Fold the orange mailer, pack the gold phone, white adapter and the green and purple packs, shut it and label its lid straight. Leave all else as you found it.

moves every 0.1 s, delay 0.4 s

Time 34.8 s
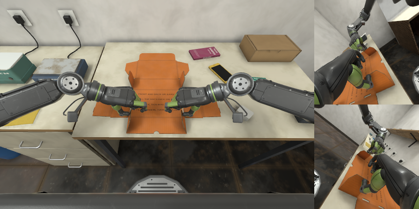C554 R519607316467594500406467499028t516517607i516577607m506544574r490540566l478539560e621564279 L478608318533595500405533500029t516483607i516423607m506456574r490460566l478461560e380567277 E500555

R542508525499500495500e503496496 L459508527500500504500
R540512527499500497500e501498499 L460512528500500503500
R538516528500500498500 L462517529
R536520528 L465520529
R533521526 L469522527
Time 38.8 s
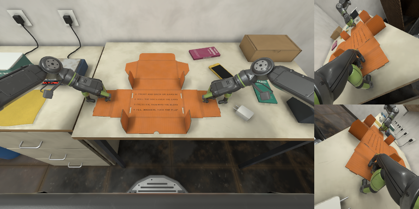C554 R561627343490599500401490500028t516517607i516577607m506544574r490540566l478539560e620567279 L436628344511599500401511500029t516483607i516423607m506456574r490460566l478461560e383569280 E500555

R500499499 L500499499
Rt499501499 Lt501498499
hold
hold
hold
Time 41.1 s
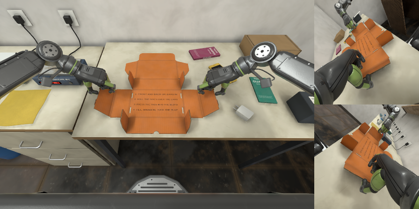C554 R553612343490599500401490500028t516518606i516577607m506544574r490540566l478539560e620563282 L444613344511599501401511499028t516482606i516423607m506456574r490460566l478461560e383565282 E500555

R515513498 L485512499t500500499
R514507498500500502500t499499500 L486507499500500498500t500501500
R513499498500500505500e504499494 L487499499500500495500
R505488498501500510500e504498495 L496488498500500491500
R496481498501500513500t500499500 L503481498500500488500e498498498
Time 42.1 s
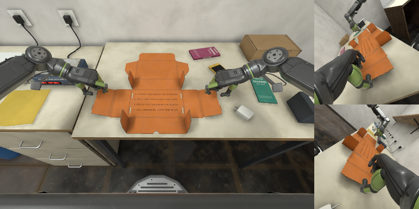C554 R558611343474597501403474500028t516518606i516577607m506544574r490540566l478539560e623564277 L438612344525597501403525500028t516482606i516423607m506456574r490460566l478461560e380566278 E500555

hold
R500499498 L500499498
R500500498
R500500498
hold
hold
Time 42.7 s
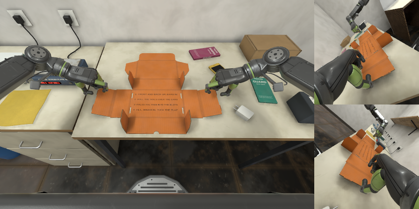C554 R558611342474597500403474500028t516517606i516577607m506544574r490540566l478539560e623564277 L439612344526597500403526500028t516482606i516423607m506456574r490460566l478461560e381566278 E500555

Lt500501500
Lt501503504i500497506m500500504
Lt504510512i501488514m499495522
Lt500519517i502478516m499472544
Lt499524513i504477510m500448544
Lt498520505i505488504m501448528
Lt499511500i505495500m501467509
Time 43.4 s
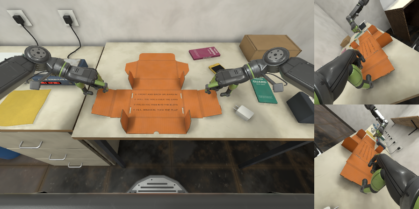C554 R558612342474597500403474500028t516517606i516577607m506544574r490540566l478539560e623564277 L439612344526597500403526500034t517486611i516418615m506457581r490460566l478461560e381566278 E500555

Lt499504499i504498500m501482500
hold
Rt500499500
Rt501498504i500503506m500500504
Rt504491512i501512514m499505522
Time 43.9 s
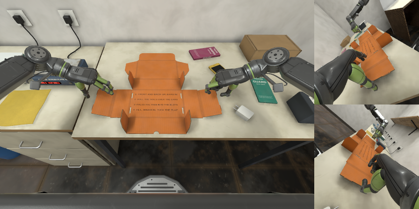C554 R558612342474597500403474500028t516517606i516577607m506544574r490540566l478539560e623564277 L439612344526597500403526500096t516512623i522396625m506401626r490460566l478461560e381566278 E500555

Rt500482517i502522516m498528544
Rt499476513i504523510m498551544
Rt498480505i505512504m500555528
Ri506503500m503534507
Rt499495499i504502500m502518500
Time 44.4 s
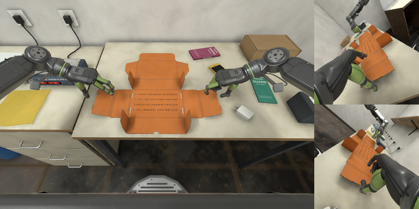C554 R558612342474597500403474500046t518509618i517591622m505549598r490540566l478539560e623564277 L439612344526597500403526500096t515512623i524396625m506394625r490460566l478461560e381566278 E500555

hold
hold
hold
hold
hold
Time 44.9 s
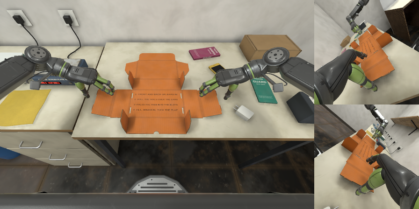C554 R558612342474597500403474500096t516488623i523604625m506604625r490540566l478539560e623564277 L439612344526597500403526500096t515512623i524396625m506394625r490460566l478461560e381566278 E500555

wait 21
R497508499 L503508499
R494516500 L505516499500499499500
R494518500 L505519499
R495514500 L505514499
R492507499 L508507499
R489500499 L512500498
R486493499 L514492499
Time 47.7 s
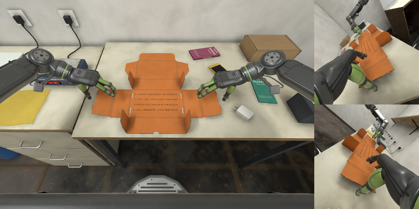C554 R557615342474597500403474500096t515488623i524606624m506607625r490540566l478539560e622566278 L440616344526597500403526500096t515512623i524396625m506394625r490460566l478461560e381568278 E500555

R485487499 L514486499
R483481500 L517481499
R480478500t500505502 L520479499
R476477500t500508503 L523478499t500493502
R474479499t499510503 L526479499t500491503e506492512
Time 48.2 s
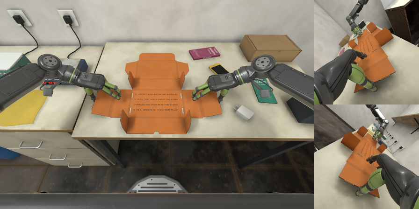C554 R552618342474597500403474500096t515486622i524606624m506607625r490540566l478539560e620567279 L444619344526596500404526499096t515514623i524396625m506394625r490460566l478461560e382570279 E500555

R472481499t499511504e493493512 L528480499t500491503
R472482500t499509503e491493514 L528481498t500492502
R473480500t499507502e491494513 L526481498500500500500t500494502
R474479500e490493514 L525480499
R474480499 L526480499
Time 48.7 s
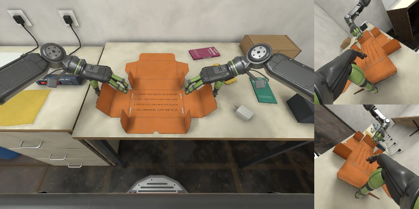C554 R542608343475597500403475500096t516484622i524606624m506607625r490540566l478539560e618565283 L455609344526597500403526499096t515515622i524396625m506394625r490460566l478461560e384566283 E500555

R475482499t500503501 L525482498
R483487499t500502501 L517488498
R494495499t500501500 L506495499
R512507498 L488506499
R527516498t500501500 L473516499t500498500
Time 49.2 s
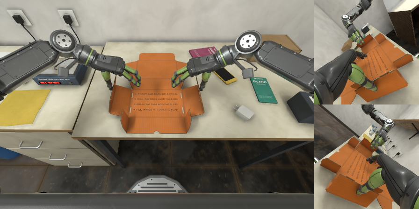C554 R528597342474597500403474500096t515491624i524606624m506607625r490540566l478539560e614560290 L469598344526597500403526499096t515511623i524396625m506394625r490460566l478461560e388563289 E500555

R536520498 L465520499
R537518498t501501500 L464518499t500499500
R536507499 L464508500e489499486
R533494499t501500500 L466495500e490493489
R521476499t500499500 L478477498t500501500e493488494
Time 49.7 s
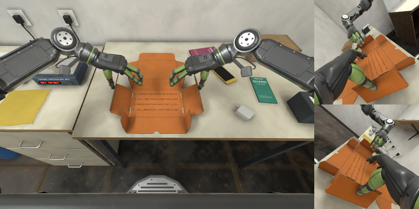C554 R531599342474597500403474500096t514489623i524606624m506607625r490540566l478539560e616562287 L466600344526597500403526499096t515510624i524396625m506394625r490460566l478461560e386564286 E500555

R503465499500500499500t500498500 L492466494500500501500t500492501i500506500m500507500
R480470500500501496500 L506470484500500504500t500485501i500512500m500513500
R461484500499502493500t500499500e485489522 L516485473500500507500i500512500m500513500
R450493500499503491500e478488529 L522495466500500509500t500489500i500511500m500513500
R445498500500503490500e472489532 L524500463500500509500t500489499i500513500m500512500
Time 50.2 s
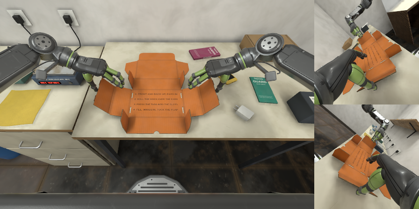C554 R546599342474597500403474500096t515490623i524606624m506607625r490540566l478539560e620561281 L451600344526596500404526499096t515510624i524396625m506394625r490460566l478461560e382562281 E500555

R443500500500503490500e466488534 L524502461500500509500t500487500i500513500m500512500
R445501500500503491500e462488533 L524502462500500509500t500487500i500512500m500512500
R454509499501503492500e466492526 L521505467500500508500t500489500i500512500m500512500
R463518499501503493500 L518508473500500506500t500491500i500512500m500512500
R476531499500502496500 L512512482500500504500t500499500i500502500m500501500l501500499
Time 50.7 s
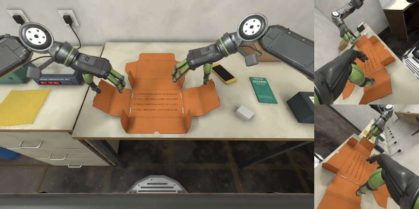C554 R524591342488599500401488504096t515488623i524606624m506607625r490540566l478539560e608553297 L460593328512599500401512499060t515490624i524416625m506415625r490460566l478461560e379556278 E500555

R488541499500501498500 L507514490t501487497i499507499m500507498r500500498l501500498
R497550499 L504516495t500497500i500502500m500504500r501500500l501500500
R500549499e497521499 L502516498t501489498i500507499m500507499r500500499l500500499
R501531498e498514499 L501510499t499503501i501500500m500501501r500500501l500500501
R501510498e499505500 Lt500493498i500504499m500503499r500500499l500500499
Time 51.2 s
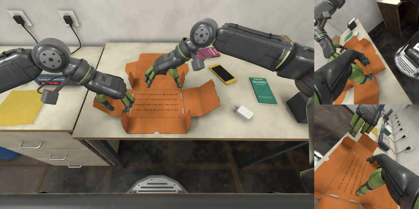C554 R505599342500600500400500508096t515488623i524606624m506607625r490540566l478539560e595553306 L468597315501600500400501499031t515476624i524431625m506429625r490460566l479461560e380556280 E500555

R501499499 L500499499t499505501i500498501m500499501r500500501l500500501
hold
hold
hold
hold
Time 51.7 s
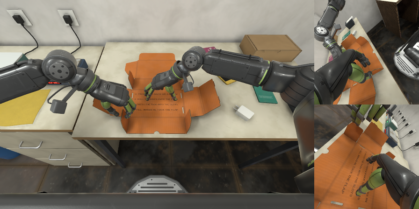C554 R503617342500600500400500509096t515488623i524606624m506607625r490540566l478539560e593561306 L469603314501600500400501499020t515469623i524435625m506434625r490460565l479461559e380558280 E500555

R502498500 L501499499
hold
hold
hold
R500504499 L500502500
R500508499 L499504499
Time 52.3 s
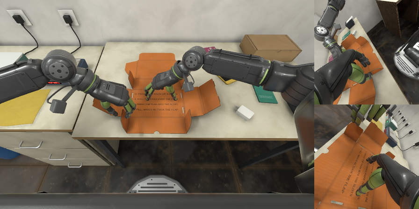C554 R504617342500600500400500509096t515488623i524606624m506607625r490540566l478539560e593561306 L469603314501600500400501499025t515473624i524434626m506433625r490460566l479461560e380558280 E500555

R501510499 L498505499
R501509499 L498504499
L499503499
R500501499
hold
